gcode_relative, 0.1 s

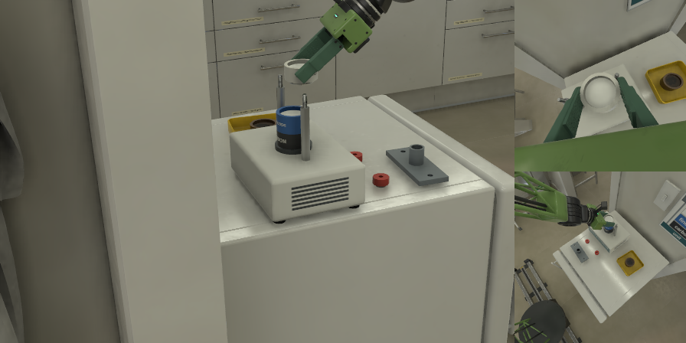R 967 -112 213, 68 -32 -66, -42 -91 0, 56. Base. Camera 1713 963 627, -47 -78 -42, -84 54 -4

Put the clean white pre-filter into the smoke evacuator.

G91 G1 X6.3 Y3.3 Z-10.7 A0.2 B-0.1 C0.6 S47.2
